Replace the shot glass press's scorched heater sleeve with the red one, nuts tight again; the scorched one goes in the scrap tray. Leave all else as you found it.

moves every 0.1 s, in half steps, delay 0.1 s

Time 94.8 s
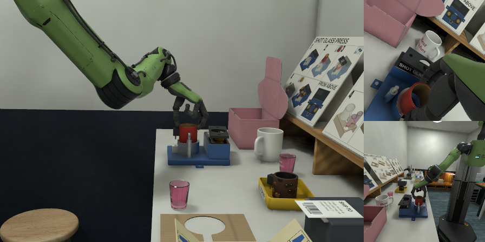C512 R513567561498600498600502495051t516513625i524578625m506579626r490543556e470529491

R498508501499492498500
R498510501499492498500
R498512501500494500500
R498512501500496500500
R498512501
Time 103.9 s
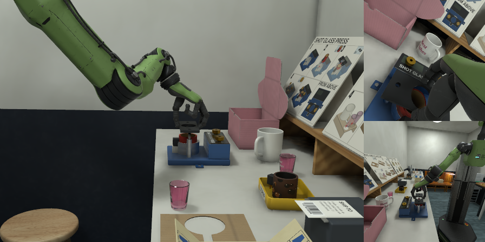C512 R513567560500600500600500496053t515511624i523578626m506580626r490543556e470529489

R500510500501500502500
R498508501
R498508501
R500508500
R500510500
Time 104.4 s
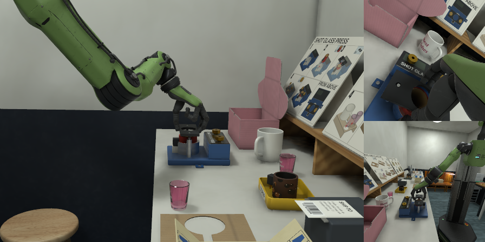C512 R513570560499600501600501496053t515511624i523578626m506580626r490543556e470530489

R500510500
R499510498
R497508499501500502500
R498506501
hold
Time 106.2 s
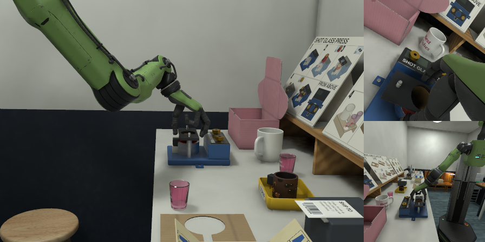C512 R513572560499600501600501496069t515505625i523588626m506588626r490540564e469530489

R501466502499506498500
R512456510
R527454517497502499500
R552474529497498499500
R570496538499492498500
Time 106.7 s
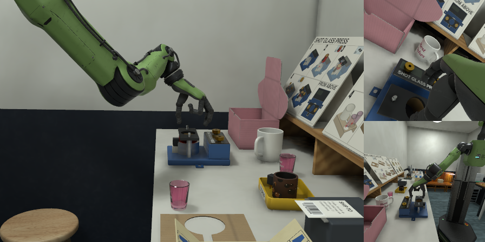C512 R519563564500600500600500494068t515505625i523588626m506588626r490541566e472526495

R574506540500488500500
R567506537500486500500
R552504529502488499500
R537504519502492499500
R520502508
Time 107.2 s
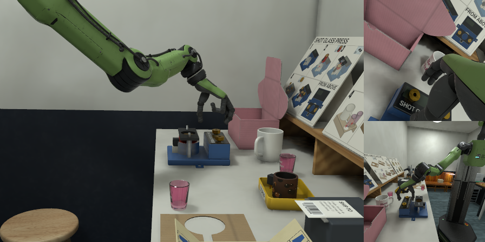C512 R534564573499600500600501503068t515505625i523588626m506588626r490541566e474520505

R505500502
hold
hold
Rt500499500i500501500m500499500
R500500500t500496500i498505500m499488496
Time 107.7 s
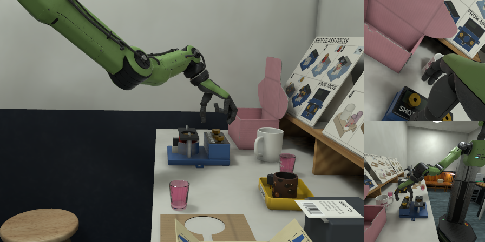C512 R536564573500600500600500504068t515505625i523588626m506588626r490541566e474519507

Rt500490500i495512500m499465480
Rt500485499i493515499m500460462
Rt500487498i493512498m501470458
Ri496505498
hold
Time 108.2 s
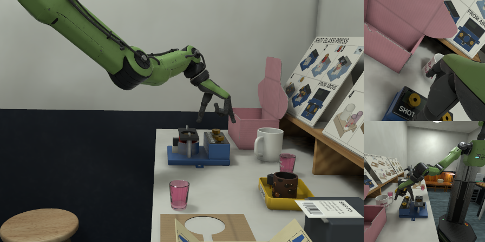C512 R536564573500600500600500504070t515490624i516605624m506545585r490541566e474519507

Rt500498500m500499494
Rm500500495
hold
hold
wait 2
R501512502500496500500t500508502i500493502
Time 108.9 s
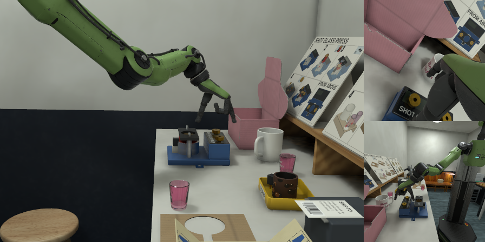C512 R536564573500600500600500504072t515487623i515605624m506544574r490541566e474519507

R502524504500494500500t500517502i500482502
R501530502500492500500t500516501
R503528501502494499500t500511500i500488500
R500524500502494499500t500509499i500490499
R500518500500496500500t500512500i500489500
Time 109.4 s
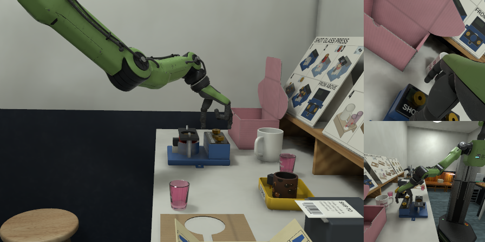C512 R536571574500600500600500509046t515505625i515587626m506544574r490541566e473520506

R500510500t500513500i500489500
Rt500510500i500495500
Rt500502500i500496500
Rt500502500
Rt501500500i500497500
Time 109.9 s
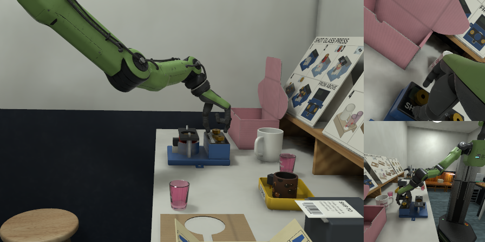C512 R536572574500600500599500511027t515518624i515576625m506544574r490541566e473520507

Rt500502500i500497500
Rt500510500i500489500
Rt500512500
Rt500511500i500495500
Rt500504500i500496500
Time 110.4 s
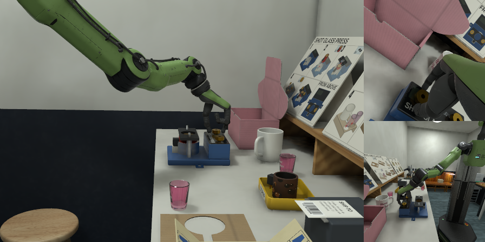C512 R536572574500600500599500511013t515526625i515565626m506544574r490541566e473520507

Rt500503499i500494499
Rt501507497i502487496m500500497r500500497
Rt501513496i502484495
R497496499m500500497r500500497
R497482499500504500500t502516496m500500497r500500497
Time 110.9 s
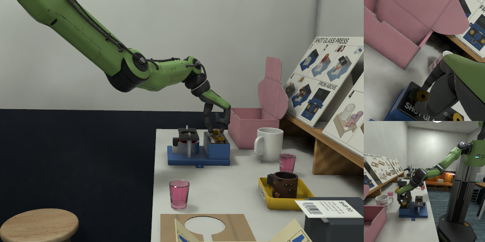C512 R536573574500600500599500511012t515526624i515562625m506544571r490541564e473521507

R496464500500506500500m500500497
R480450501500506500500i502487496m500500497r500500497
R462450500500504500500
R439468501500496500500m500500497r500501497
R424488502500490500500
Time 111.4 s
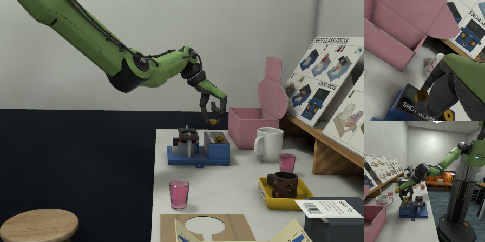C512 R531562574501600500600499507012t515527624i515563625m507544568r490541560e473522503

R423498500500486500500
R430502501500484500500m500500497r500501498
R446508501499486503500
R465512503499490503500
R481510503
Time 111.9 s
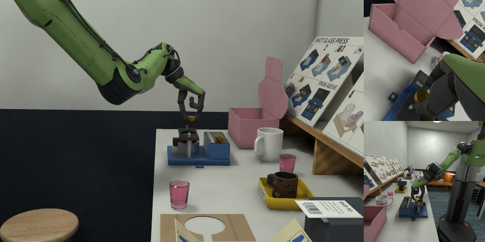C512 R514562573501600500598499518012t515527624i515563625m507544564r490542557e469528498

hold
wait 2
R500500500
R500502500
R502504499498498501500
R502504499
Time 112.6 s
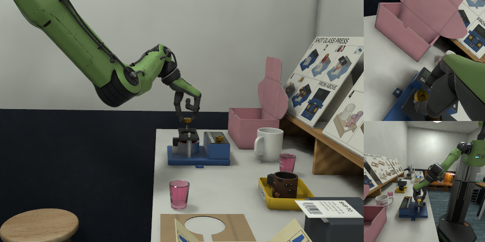C512 R512564574500600500598500520012t515527624i515563625m507544563r490542556e468529497

R500504500
R498506501
R500508500500498500500
R500510500
R499510498500498500500
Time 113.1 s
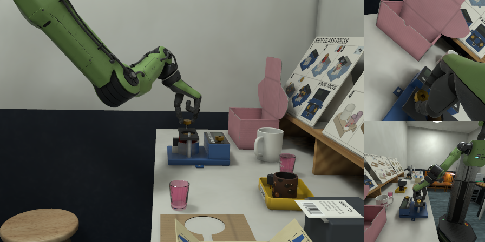C512 R512566574500600499598501522012t515527624i515563625m507544563r490542556e468529497

R499510498500498500500
R500508500500498500500
R500506500
hold
hold
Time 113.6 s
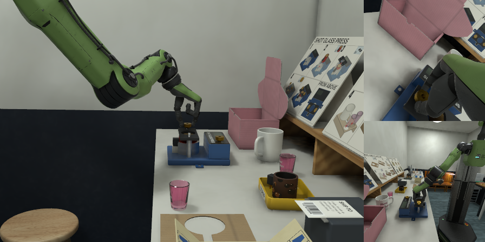C512 R512568573500600499597501523011t515527624i515563625m507544563r490542556e467529497

R495500516501498502500t501507498i501493498
R488498529504496503500t500499500i500499500
R474496523505496504500t501498500i500501500
R467498502t501495500i500505500
R485500481499500498500i500505500
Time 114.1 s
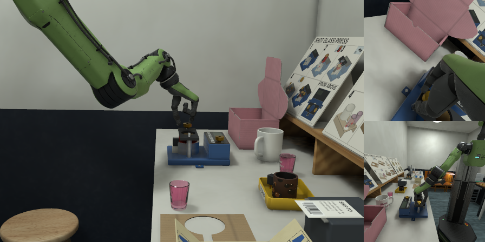C512 R509568577497600501597502525012t515527624i515563625m507544563r490542556e466530499

R511500465498500492500t500498500i500505500m500500502r500499503
R514500454495500491500i499503500m500499503
R508502446494502494500i498501500
R530502471496502493500i498494499m500500502
R556500507i499492499
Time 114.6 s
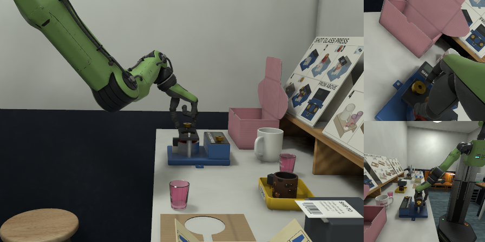C512 R512568568503600499597497526019t515524624i515571626m507543566r490541559e468530490

R536500533498500501500i500498499m500500503r500499502
R499500541501500506500i500499500m500500502r500499504
R491498543504500507500t504502500m500500502r500499504
R496496543506500506500t509506501m500500502
R469498523506500506500t511511500
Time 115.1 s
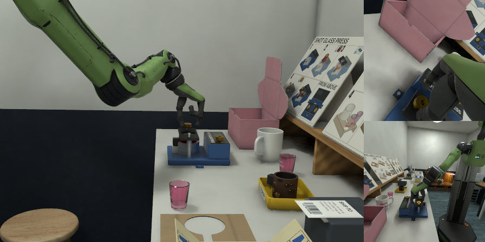C512 R515568577499600500597501526026t512516625i515569625m507543569r490540563e467528501

R444500493t507513499m500500502
R464502467500500500500t501504499m500500502r500500501
R501498459497500495500t498499500r500500502
R508500455496502493500m499500502
R504502452496502493500m499500502
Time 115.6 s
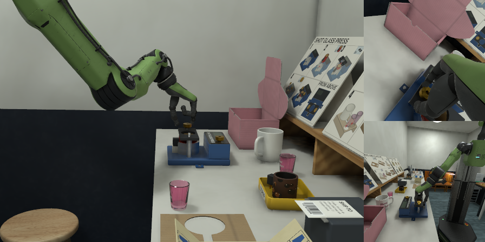C512 R509568572501600500597499526019t516525624i515576626m507543572r490540565e467531493

R530500475496502493500i500491499
R555498509497500495500i501492499
R536500533498500501500i500498500m500501501
R500502538501500506500m500501501
R491498543504500507500i500501500
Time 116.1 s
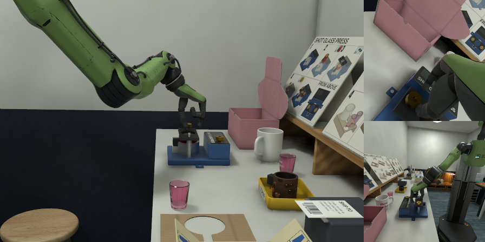C512 R516568572502600498597498525019t509522624i515568625m506543573r490540565e469529495

R494498544506500506500t510505500m500500501
R472498524506500506500t512510500
R446500493t508512499
R464500467500500500500t501504500
R499498460499500494500t498500500
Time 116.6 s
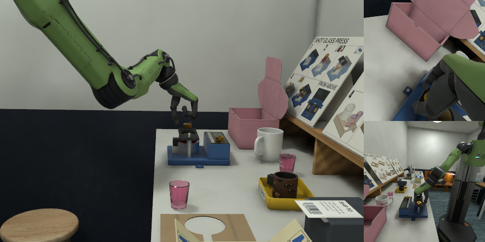C512 R508568576498600501597501526015t518527624i516570626m506543574r490540565e466531497

R509500457496500493500t497498500
R505502454494502494500
R530502475496502493500i499491499
R555500509i500491499
R535500531500500500500i500498500
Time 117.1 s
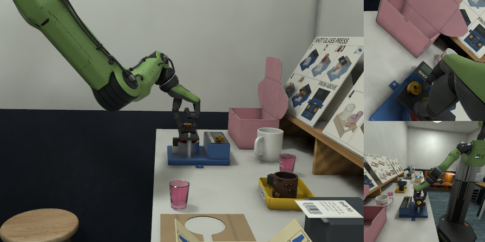C512 R515568569504600499597496526016t516525624i515568625m506543574r490540565e469529492

R500500538501500506500
R491498543504500507500i500502500
R495498546506500506500t509505500
R472498524506500506500t511510500
R446500493t507512499
